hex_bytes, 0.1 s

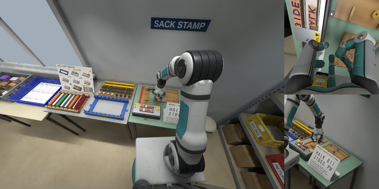R 152 707 529, 1 100 -4, 76 2 65, 28, tips 0 -25 148, 26 -9 109, 12 16 146, -12 17 147, -26 -8 108. Base. Camera 851, 0 78 62, 100 0 0

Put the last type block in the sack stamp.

83D8E486F812806A23D28800800800800800800800800800800800800800800800800800800
